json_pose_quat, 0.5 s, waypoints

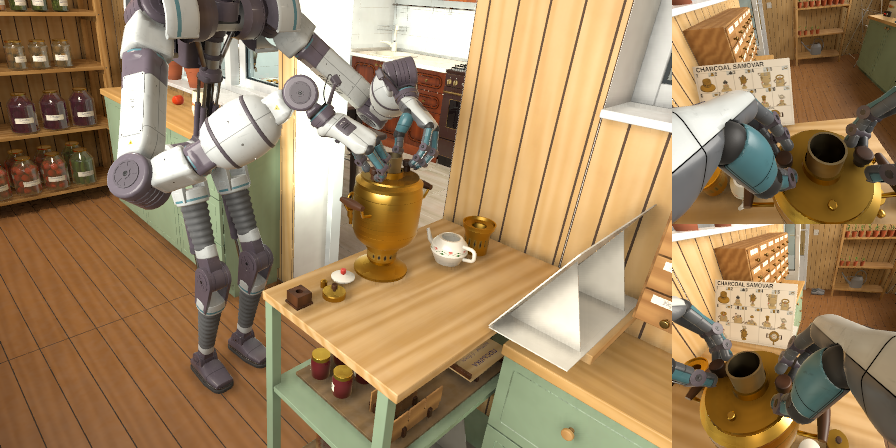R 664 -19 305, 5 54 -84, 99 -11 -1, 29, tips 21 33 153, 34 82 155, 9 82 154. L 679 105 308, 4 -44 -90, -100 -10 1, 26, tips 22 -35 153, 34 -81 154, 9 -82 154. Base. Camera 1365 -955 708, -59 68 -43, 74 67 5
{"right": {"position": [0.664, -0.019, 0.305], "rotation": [0.192, -0.715, -0.639, -0.209], "gripper": 0.029, "thumb": [0.021, 0.033, 0.153], "index": [0.034, 0.082, 0.155], "middle": [0.009, 0.082, 0.154]}, "left": {"position": [0.679, 0.105, 0.308], "rotation": [0.156, 0.722, -0.653, 0.168], "gripper": 0.026, "thumb": [0.022, -0.035, 0.153], "index": [0.034, -0.081, 0.154], "middle": [0.009, -0.082, 0.154]}, "base": [0.000, 0.000, 0.000]}

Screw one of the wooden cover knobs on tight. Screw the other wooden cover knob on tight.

{"right": {"position": [0.667, -0.021, 0.307], "rotation": [0.253, -0.478, -0.828, -0.145], "index": [0.034, 0.083, 0.155], "middle": [0.009, 0.083, 0.154]}, "left": {"position": [0.679, 0.103, 0.307], "rotation": [0.094, 0.888, -0.400, 0.206], "gripper": 0.028, "thumb": [0.021, -0.034, 0.153], "index": [0.034, -0.082, 0.155], "middle": [0.009, -0.083, 0.154]}}
